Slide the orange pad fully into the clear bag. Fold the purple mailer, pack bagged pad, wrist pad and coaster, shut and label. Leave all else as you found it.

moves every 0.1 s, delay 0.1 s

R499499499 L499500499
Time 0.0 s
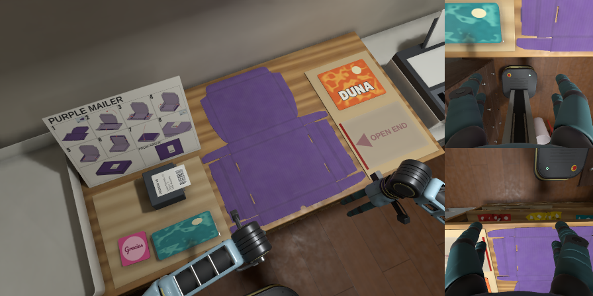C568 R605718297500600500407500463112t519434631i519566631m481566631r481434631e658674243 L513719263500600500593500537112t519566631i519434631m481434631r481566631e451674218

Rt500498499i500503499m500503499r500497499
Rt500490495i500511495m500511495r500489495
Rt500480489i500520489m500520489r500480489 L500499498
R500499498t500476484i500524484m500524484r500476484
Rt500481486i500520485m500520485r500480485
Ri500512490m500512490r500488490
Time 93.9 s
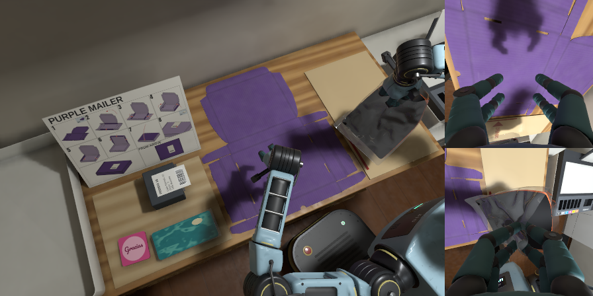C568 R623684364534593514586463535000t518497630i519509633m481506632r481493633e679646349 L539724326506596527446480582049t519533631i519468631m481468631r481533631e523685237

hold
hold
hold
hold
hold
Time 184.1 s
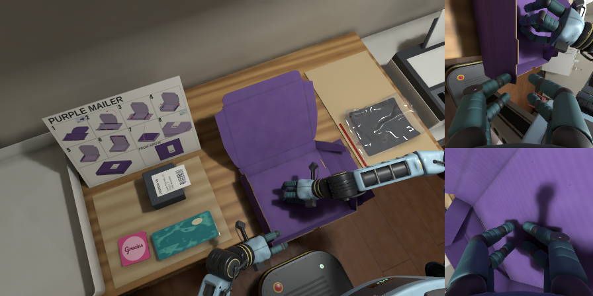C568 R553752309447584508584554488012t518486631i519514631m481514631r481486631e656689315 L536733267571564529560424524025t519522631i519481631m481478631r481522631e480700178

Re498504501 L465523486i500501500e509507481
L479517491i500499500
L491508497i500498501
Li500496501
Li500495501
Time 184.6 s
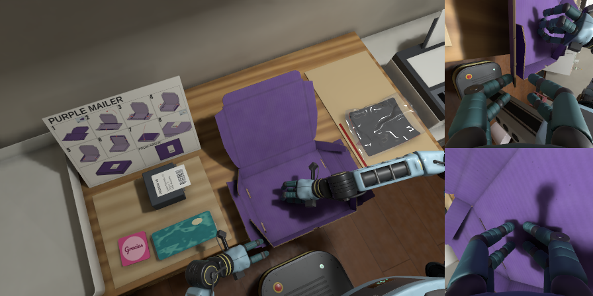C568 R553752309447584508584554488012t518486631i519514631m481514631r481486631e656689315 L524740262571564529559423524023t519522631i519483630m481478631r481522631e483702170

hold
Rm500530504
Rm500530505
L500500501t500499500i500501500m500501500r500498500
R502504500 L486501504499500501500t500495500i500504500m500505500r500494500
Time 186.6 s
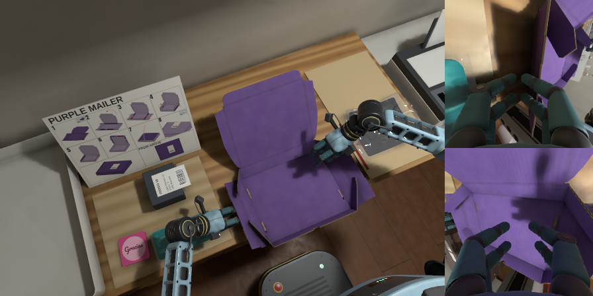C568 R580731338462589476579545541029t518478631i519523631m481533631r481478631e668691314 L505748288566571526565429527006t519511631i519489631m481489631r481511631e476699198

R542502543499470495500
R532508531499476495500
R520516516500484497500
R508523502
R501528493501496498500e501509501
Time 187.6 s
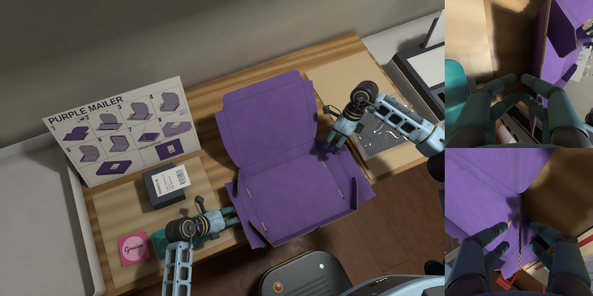C568 R595744351482591462558541570034t518475631i519525631m481525631r481475631e658695316 L505748288566571526565429527006t518511631i519489631m481489631r481511631e476699198

hold
hold
R501500499
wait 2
R502500498 L501499499
L501498498
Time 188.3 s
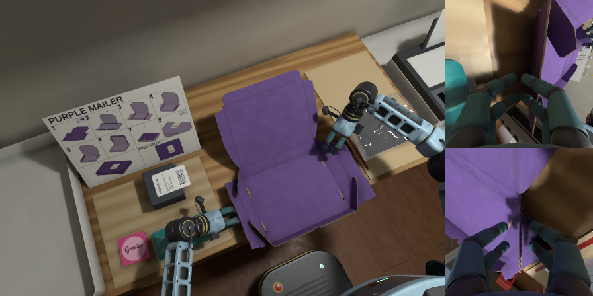C568 R595744351482591462558541570034t518475631i519525631m481525631r481475631e658696316 L505748288566571526565429527006t518511631i519489631m481489631r481511631e476698198

hold
R502499499m500501501
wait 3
Rt500505500i500495500m500495500r500504500
Rm500494500
Rt500505500i500495500m500494500r500504501
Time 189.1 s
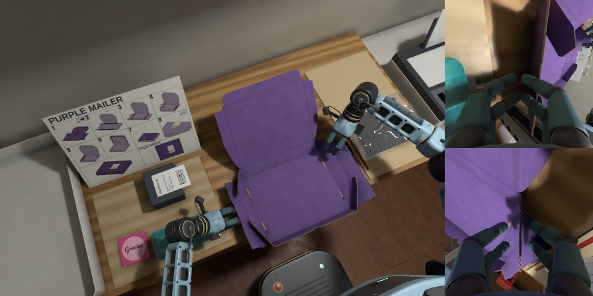C568 R596744351482591462558541570032t518476631i519524631m481524632r481476631e658695316 L505748288566571526565429527006t518511631i519489631m481489631r481511631e476698197

Rt500505500i500495500m500494500r500504501
Rt500505500i500495500m500494500r500505500
Rt500505500i500495500m500494500r500506500
Rt500505500i500495500m500494500r500506500
Rt500505500i500495500m500495500r500506500
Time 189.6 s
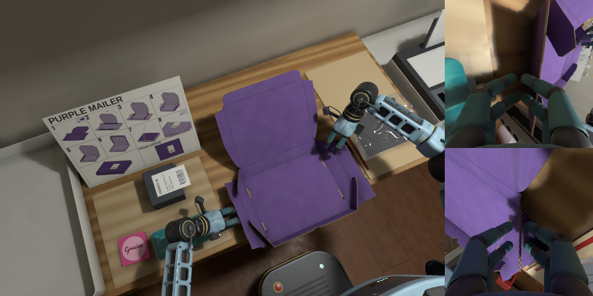C568 R596744351482591462558541570016t518484631i519516631m481515631r481483631e658695316 L505748288566571526565429527006t518511631i519489631m481489631r481511631e476698197

Rt500505500i500495500r500506500
Rt500504499i500494498m500493498r500506498
Rt500511495i500483492m500483492r500516492
Rt500504498i500493497m500493497r500507497
Rt500498501i500502501m500502501r500498501
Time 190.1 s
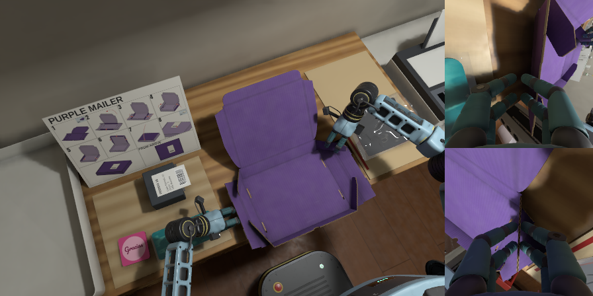C568 R596744351482591462558541570000t518492630i519508630m481506630r481491630e658696316 L505748288566571526565429527006t518511631i519489631m481489631r481511631e476698197

Rt500509496i500484492m500483491r500517492
Rt500521488i500468479m500468477r500533478
Rt500527481i500460467m500460465r500541466
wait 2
Rt500525483 Lm500499500
L503500500501500499500
L504501500501500497500t500502500i500498500m500498500r500502500
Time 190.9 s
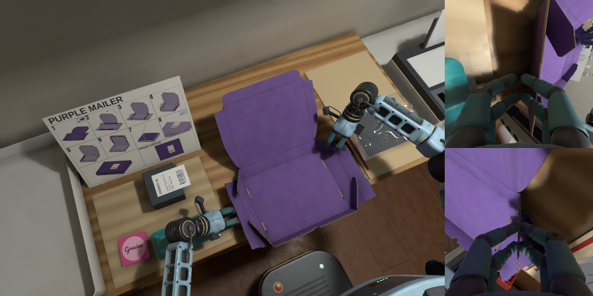C568 R596744351482591462558541570000t518494629i519507630m481505630r481493630e658696316 L505748288566571526565429527006t518511631i519489631m481489631r481511631e476698197

L508503502503500492500
L511505504504500489500t500503500i500498500m500498500r500503500
L511505504505500490500t500503501
L509504502504500492500
hold
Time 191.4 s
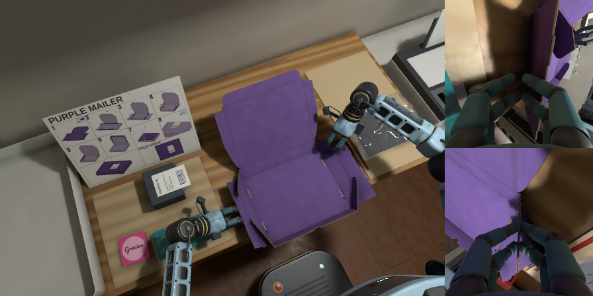C568 R596744351482591462558541570000t518494629i519507630m481505630r481493630e658695316 L508749289573562529558422524010t518513631i519487631m481487631r481513631e476699198

hold
hold
R500499498501502500500 L501499500500500499500t500501500i500499500m500499500r500501500
R496498493506510494500 L504498501501500497500t500503500i500497500m500497500r500502500
R491496487511518488500 L506498502502500494500t500506500i500495500m500495500r500505500
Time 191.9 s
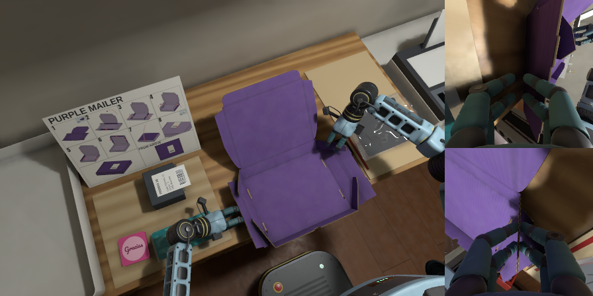C568 R596744351482591462559541570000t518494629i519507630m481505630r481493630e658695316 L509749289575558530554419522012t518515631i519486631m481486631r481514631e476700198

R488495482515525484500 L508497502504500492500t500506500r500504500
R486496481517528483500 L508497502504500491500t501507499i500495500m500495500r500505500
R485499481518529484500 L508497502504500490500t501506499m500496500
R485502481519529486500 L508497502504500491500t500505499i500497500r500503500
R485506482519530489500 L506497502503500493500t500503500
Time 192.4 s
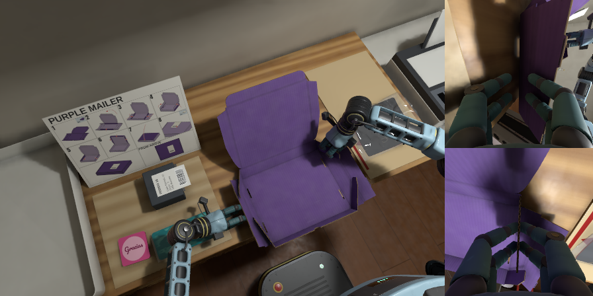C568 R591743345495599486585512551000t518494629i519506630m481505630r481493630e661690315 L512748291581548533545412518026t519522631i519480631m481480631r481520631e476702199

R486509483519531492500 L505498501502500496500m500499500
R486512484519532495500 Lt500501501
R486515485518533497500 Lt500500501
R487519488515533503500
R489521491511531507500 Lt500500501
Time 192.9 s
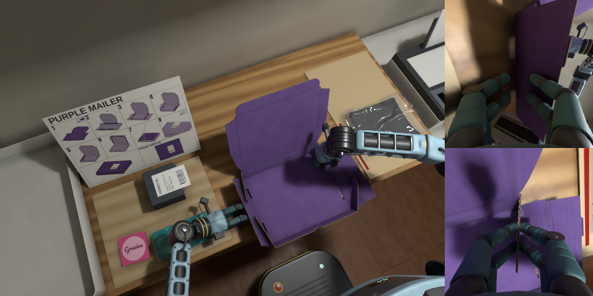C568 R584747339508599514599491507000t518494629i519506629m481505630r481493630e655685315 L514748291584542534539409516029t519524631i519479631m481479631r481521631e476702199

R493518494506522508500 Lt500500501
hold
Rt500526483i500464470
Lt499501500
hold
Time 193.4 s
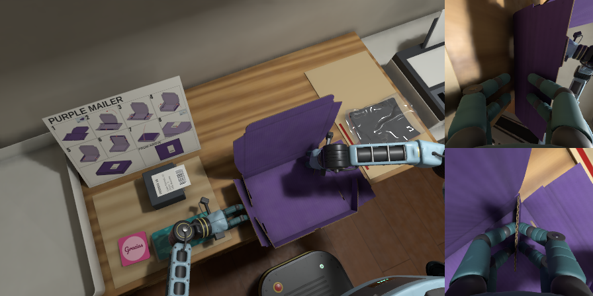C568 R581750338506596527597500477000t519493628i519505627m481504630r481492630e653685315 L514748291584542534539409516026t519521631i519479631m481479631r481521631e476702200

hold
L501499500
hold
R502510498 Lt501502501
R502511498
R502512498
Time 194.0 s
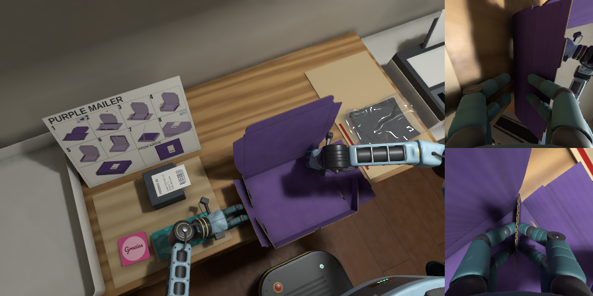C568 R581750337506596527597500477000t519493628i519505627m481504630r481492630e653685315 L514748291584542534539409516026t518521631i519479631m481479631r481521631e476702200

hold
R501511498 Lt500502500
R501512499
hold
R502512499
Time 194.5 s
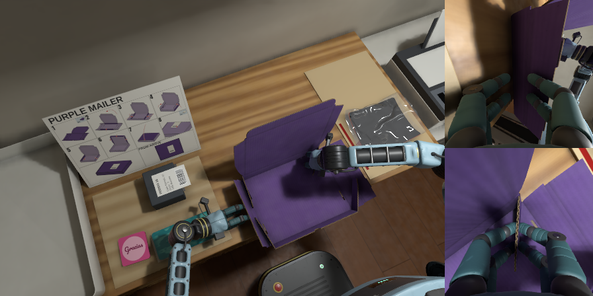C568 R581751337506596527597500477000t519494628i519505627m481504629r481492630e653686315 L514748291584542534539409516026t519521631i519479631m481479631r481521631e476702200

hold
hold
hold
R502511499
R502512499
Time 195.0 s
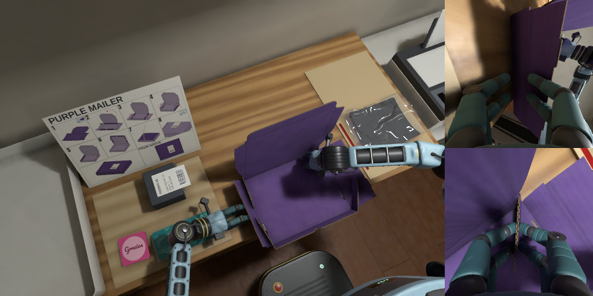C568 R581751337506596527597500477000t519494628i519505627m481504629r481492630e653686315 L514747291584542534539409516026t519521631i519479631m481479631r481521631e476703200

R502513499
hold
hold
R502512500
R502513500 L502500501t500504500i500498500m500498500r500502500
L506498502500499499500t500505500
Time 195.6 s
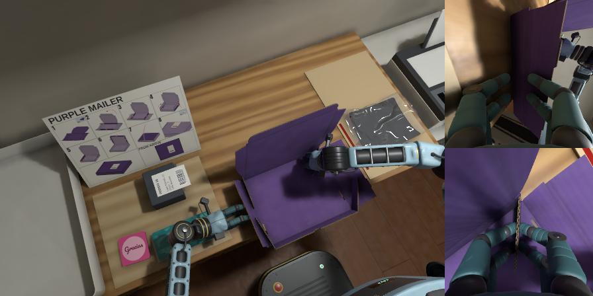C568 R581752337506596527597501477000t519494628i519505627m481504629r481492630e653686315 L514747291584542534539409516026t519521631i519479631m481479631r481521631e476703200

L512497503t500507500i500497500m500497500r500503500
L517496505
L519495505t500506501i500497500m500497500r500503500
L520495507498499505500t500505501
L521496508496500510500t500505501
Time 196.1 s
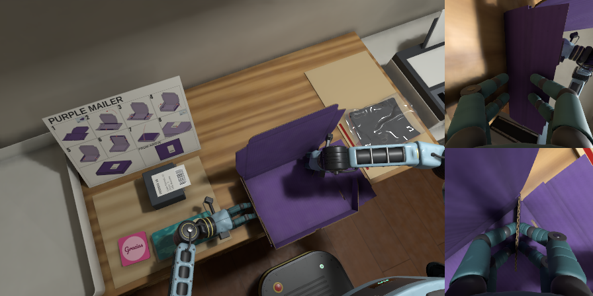C568 R581752337506596527597501477000t519494628i519505627m481504629r481492630e653686315 L518746292584541535538409516034t519526631i519476632m481475631r481524631e476702200

L520496509494500515500
L518497509492500519500
L516499508491500521500
L514500507490500522500t500505501r500502501e501483518
L511502506490500522500r500504502e502480522
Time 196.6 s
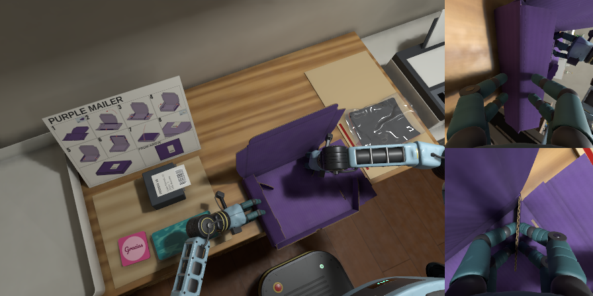C568 R581752337506596527597501477000t519494628i519505627m481504629r481492630e653686315 L525745294574560531555420523038t519528631i519474632m481474631r481523630e475699203

L510503505490500523500t500497500m500501500r500505502e503480524
L508504504490500523500t500495499i500506499m500506499r500499501
L507505504491500523500t500491498i500514496m500513497r500490498
L505505504491500522500t500487497i500519494m500519494r500483495
L504506503492500521500t500499500i500496500m500496500r500503501
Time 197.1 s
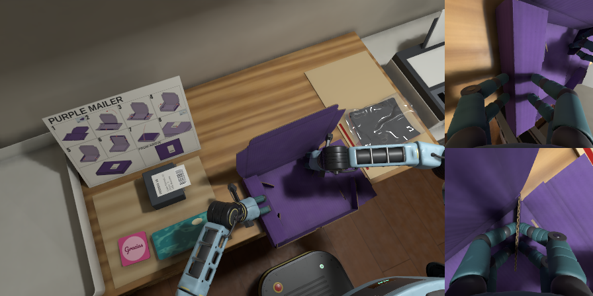C568 R581752337506596527597501477000t519494628i519505627m481504629r481492630e653686315 L528745295551583521577445532030t519526631i519479631m481479631r481522630e477691212

Li500493502m500492502r500505502
L501505502498500504500t500506502i500491502m500490502r500507502
R501514500 L500505501502500493500i500495501m500494501r500508503
L498504501506499486500m500498500r500509503
L497502500508499482500t500501500r500507502
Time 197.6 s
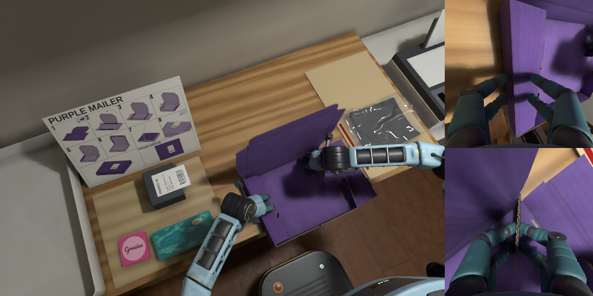C568 R581752337506596527597501477000t519494628i519505627m481504629r481492630e653686315 L528746295540590516584457534036t519526631i519474632m481474631r481524630e478688217

L496500500509499480500
L496500500507500484500
L497500500504500489500r500499500
L498501501r500497500
Lt500499500r500496499
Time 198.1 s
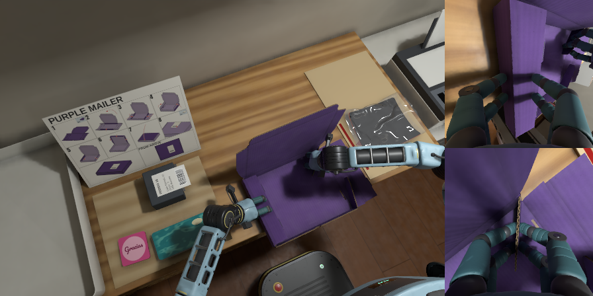C568 R581752337506596527597501477000t519494628i519505627m481504629r481492630e653686315 L527745295560576525570435529038t519528631i519473631m481474631r481530632e476695208

L499502502500500499500t500498500
Lr500497499
Lr500497499
L500502501t500498499
L501502501498499503500i500501500
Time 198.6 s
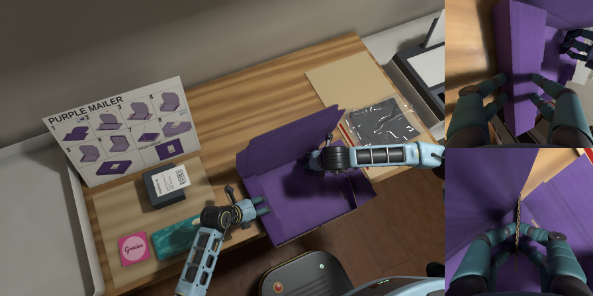C568 R581752337506596527597501477000t519494628i519505627m481504629r481492630e653686315 L527745295562574526569433528038t519527631i519473631m481474631r481527631e476695208

L502503502495500509500
L503504502493500516500t500498500i500504499m500504499r500497500
L504505503492500519500t500494499i500510497m500510498r500490498
L504505503491500521500t500489497i500517494m500517495r500483495e506481525
L504506503491500521500t500487496i500519494m500518494r500480494e508481528
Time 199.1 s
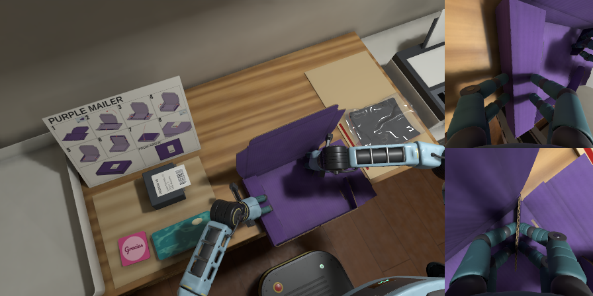C568 R581752337506596527597501477000t519494628i519505627m481504629r481492630e653686315 L528746295548585520579448533031t519525630i519478630m481478630r481525631e477692212

L504506503491500521500t500495499i500509498m500508498r500490498e510481530
L504507503491500521500t500502501i500503500m500501500r500499500e512481531
L504508503491500521500t500502501i500501500
L504510503491500521500t500501500i500500499r500501500
L503510503493500518500i500499500m500499500r500501501
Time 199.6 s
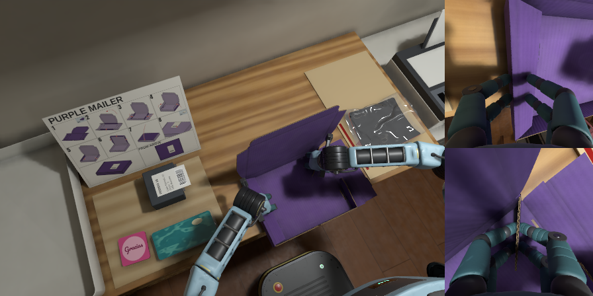C568 R581752337505596527597501477000t519494628i519506627m481504630r481492630e653686315 L528747295521597509590477538023t519520629i519481630m481481630r481518628e481684223

L502509503495500512500m500500499r500501501
Li500501500m500501500
L500505501499500503500
L499505501m500502500
Li500503499
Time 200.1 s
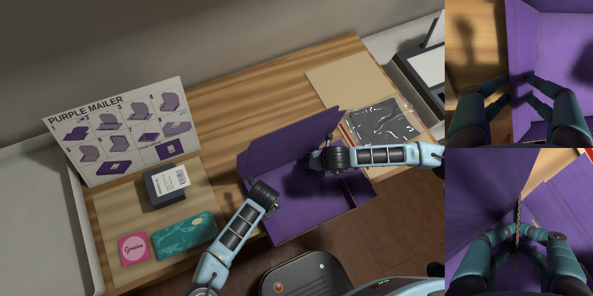C568 R581752337505596527597501477000t519494628i519506627m481504630r481492630e653686315 L529749296508600504592491538024t519519629i519479630m481479630r481519628e484681231

Lt500504503i500500501m500500501r500504503
L499510501498500505500t500500501i500505499m500505499r500498501
L498515501496500509500t500498500i500506499m500506499r500496500
L497516500496500509500i500505499m500505499r500494499
L496514499497500505500
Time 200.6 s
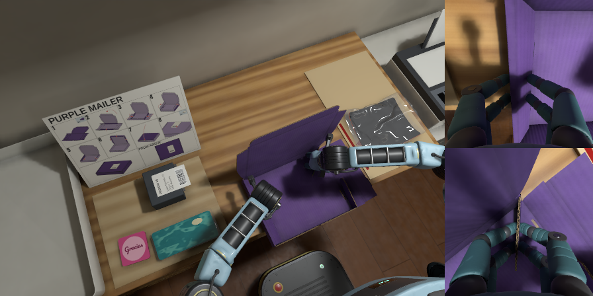C568 R581752337505596527597501477000t519494628i519506627m481504630r481492630e653686315 L529751296503600502592497538023t519519629i519480630m481481630r481519629e485680232

L495510499
L495507499t500498500i500503499m500503499r500495499
L494505499500500500500t500497499i500504499m500504499r500494499
L494505499
L494504499
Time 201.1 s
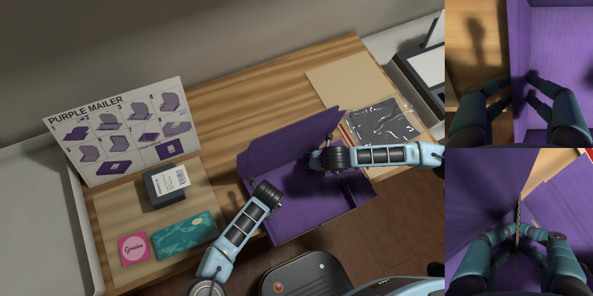C568 R581752337505596527597501477000t519494628i519506627m481504630r481492630e653686315 L528752295501600501592499538020t519519629i519483629m481484629r481519629e486681234

L494504499t500495499m500503499r500491498
L494504499t500494499i500504499m500504499r500489497
hold
L494504499
L494504499t500492498i500504499m500504499r500486496
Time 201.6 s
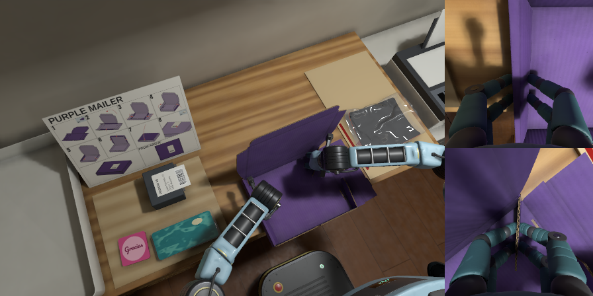C568 R581752337505596527597502477000t519494628i519506627m481504630r481492630e653686315 L527752295501600501592499538019t519520630i519485629m481486629r481520629e486681233

L494503499t500491497i500505498m500505498r500485495
L495502499t500490497i500506498m500506498r500484495
L495501499t500490496i500507498m500507497r500482494
L495500499t500489496i500508497m500508497r500481493
Lt500488495m500509496r500480492
L496500499t500488495i500510496m500510496r500479491
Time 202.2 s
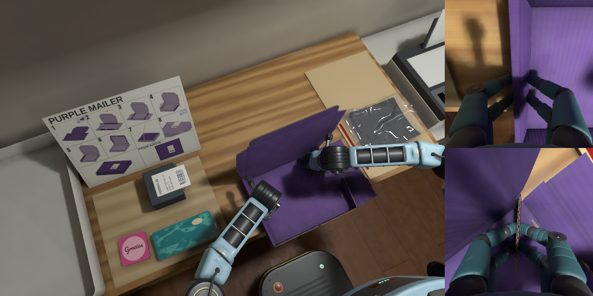C568 R581752337505596526597501477000t519494628i519506627m481504630r481492630e653686315 L527752295501600501592499538016t519519629i519486629m481487629r481519629e485681232

Lt500487495i500511495m500511495r500478491
Lt500486495i500512495m500512495r500477490
Lt500486494i500513494m500513494r500476489
Lt500485494i500515493m500515493r500475488
hold
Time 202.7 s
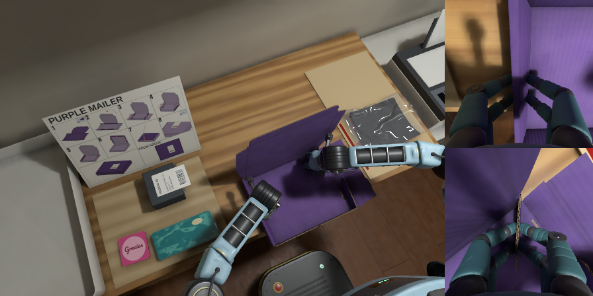C568 R581752337505596526597501477000t519494628i519506627m481504630r481492630e653686315 L527752295501600501592499538015t519518629i519486629m481487629r481518629e485681233

Lt500484493i500517492m500517492r500473487
Lt500483493i500518492m500518491r500472486
L496501499t500483492i500519491m500519490r500471485
L497502499t500482492i500520490m500520490r500470484
L497504499t500481491i500521489m500521489r500469483
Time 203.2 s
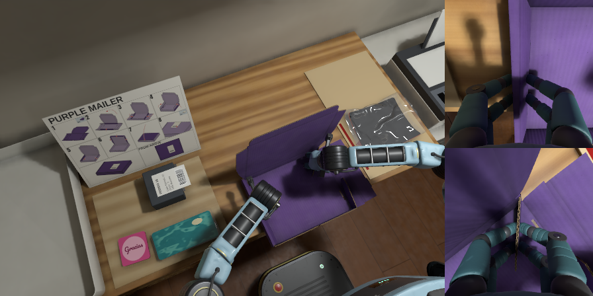C568 R581752337505596526597501477000t519494628i519506627m481504630r481492630e653686315 L527752295501600501592499538014t519517629i519487629m481487629r481518629e485681233

L498505499
L498506499t500480491i500523488m500523488r500468482
Li500524487m500524487r500467481
Lt500481491i500525486m500525486r500468481
Lt500482491i500526485m500526485r500469481
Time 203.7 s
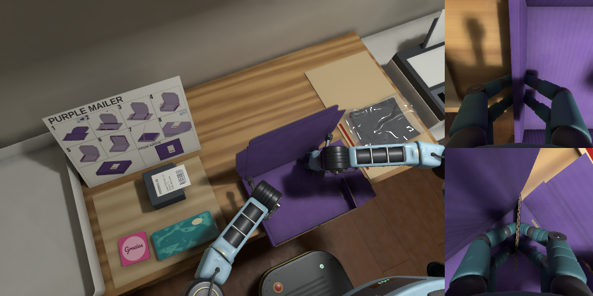C568 R581752337505596526597501477000t519494628i519506627m481504630r481492630e652686315 L527753295500600501592499539009t519513627i519488628m481488628r481513627e486681233

hold
Lt500486492i500524486m500525485r500473482
Lt500485492i500525485m500526484r500472481
Lt500485491i500526484m500526483r500471480
Lt500484491i500527483m500527483r500470479
L498503500t500483490i500528482m500528482r500470478
Li500529481m500529481r500469477
L497503499
L497502499
R503514500 L497501500
L498500500
L498499500
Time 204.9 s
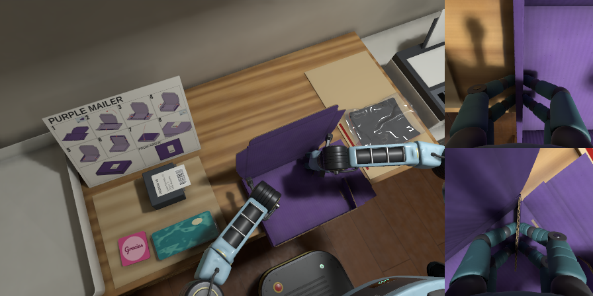C568 R581752337505596526597501477000t519494628i519506627m481504630r481492630e653686315 L526753295500600501592500539003t519510626i519491627m481491627r481510626e485681233

L499498500
hold
L499498500
Li500528482m500528482r500468476
hold
hold
L500500500
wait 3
L500500501
hold
hold
Rt500525484i500464471
Rt500524484i500465471r500539466
Ri500465472m500463466 Lt500484491i500526484m500526483r500469477
L498499501t500485491i500525485m500525484r500470478
L498497500t500492496i500513494m500513493r500483491
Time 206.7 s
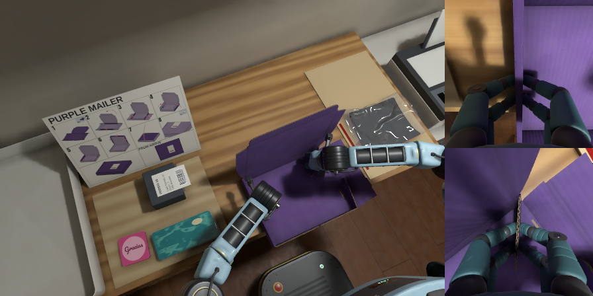C568 R581752337505596526597501477000t519494628i519506627m481504630r481492630e653686315 L526753295500600500592500539003t519509626i519490627m481491627r481510627e486681233

L498496500t500499500i500501500m500501500r500499500
L498488500t500502500i500498500m500498500r500502500
L498476500
L494469498t500499499
L488470495
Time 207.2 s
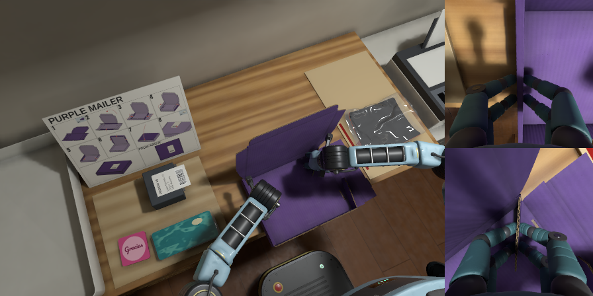C568 R581752337505596526597501477000t519494627i519506627m481504630r481492630e653686315 L526748295500600501592500538009t519514627i519489627m481489627r481514628e485680232

L485480494r500496498
L488493495t500497499
L494503498t500502502i500496502m500495502r500501501
L498510500t500506504i500493503m500493503r500506504
L500511501t500507504i500493503m500492503r500507504
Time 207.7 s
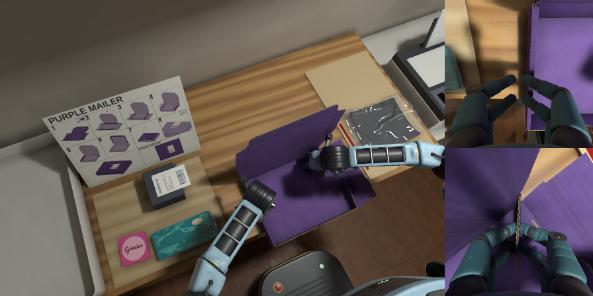C568 R581752337505596526597501477000t519494627i519506627m481504630r481492630e653686315 L521742293500600501592499538010t519513627i519487628m481487628r481513627e483679227

L500509501t500506503i500494502m500494502r500506503
Lt500506502r500506502
Lt500507502
Lt500508502r500507502
Lr500508502
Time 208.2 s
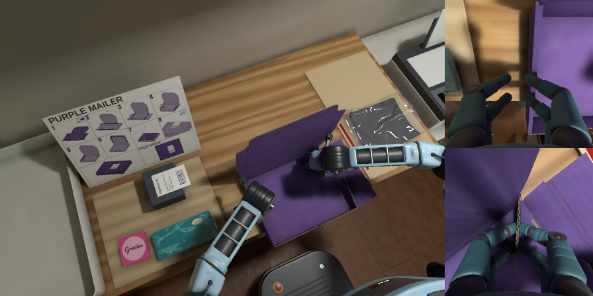C568 R581752337505596526597501477000t519494627i519506627m481504630r481492630e653686315 L521744293501600501592499539019t519516629i519480631m481480631r481516629e483680227

Lt500509503r500509503
Lt500509503r500509503
L502504501t500510503r500510503
L504497497t500510503r500510503
L507490492t500511503r500510503
L512489482r500510502
L515493474t500507501e496494484
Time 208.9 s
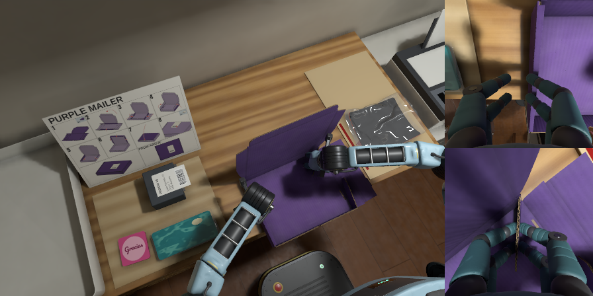C568 R581752337505596526597501477000t519494627i519506627m481504630r481492630e653686315 L521743291501600501592499539024t519521631i519480631m481480631r481521631e483679226

L515498469t500498499m500499500r500499499
L514501470t500494498r500495499
L510506479r500494499
L506510489i500499500
L502512497
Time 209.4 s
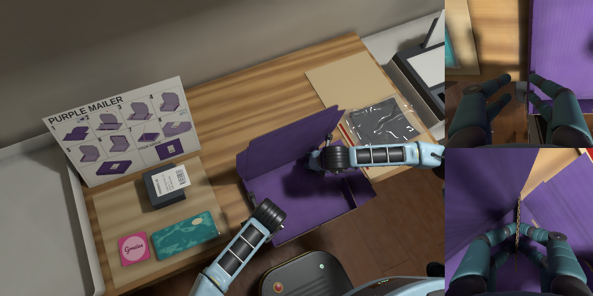C568 R581752337505596526597501477000t519494627i519506627m481504630r481492630e653686315 L526741280500600501592499538026t519522631i519480631m481479631r481523631e481678219

L501513500
hold
Lt500499500i500503499m500503499r500498500
Lt500497500i500508498m500508498r500494499
Lt500493499i500513496m500513496r500489497
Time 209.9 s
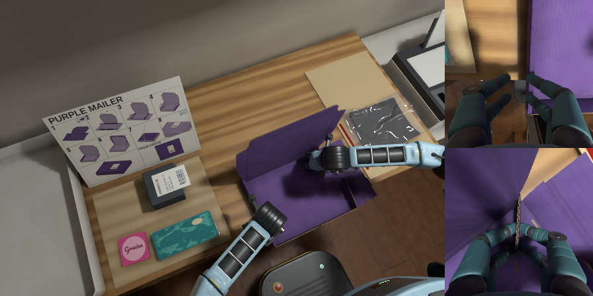C568 R581752337505596526597501477000t519494627i519505627m481504630r481492630e653686315 L527743279502600502592498539024t519519630i519480631m481480631r481519629e480679219

Lt500493499i500512496m500513496r500488497
Lt500503502i500493502m500493502r500506502
Lt500510504
Lt500512504
L502495502t500512503r500508502
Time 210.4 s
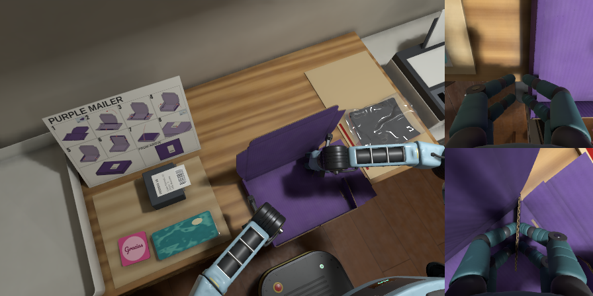C568 R581752337505596526597501477000t519494627i519506627m481504630r481492630e653686315 L527745279501600501592499539014t519514629i519484630m481484630r481514629e480680219

L504483504t500513503r500508502
L511476513502496496500t500502501i500503499m500503499r500500501
L522479528508490488500t500494499i500510497m500510497r500491498
L532487540513484480500t500481493i500523491m500523491r500477491e502500507
L538493548515480476500t500474488i500534481m500534481r500465480
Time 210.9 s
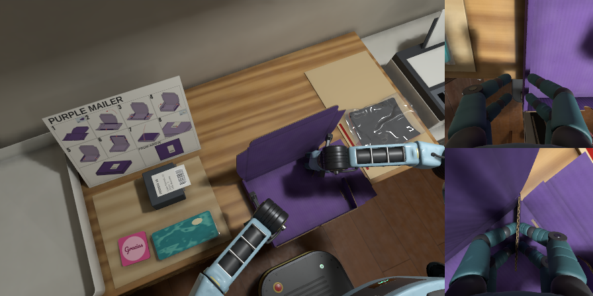C568 R581752337505596526597501477000t519494627i519505627m481504630r481492630e653686315 L530739282505600504590494543021t519519631i519482630m481482630r481518630e481678220

L542498550516480475500t500503501i500496502m500496502r500504502
L545503549516481476500t500500502i500500502m500502501r500498501
L548511544514486480500t500508504i500490506m500491505r500509505
L551518538510492485500t500498500i500502500m500503500r500497500
L548525529507497491500t500504502i500494503m500494503r500506503e516506535
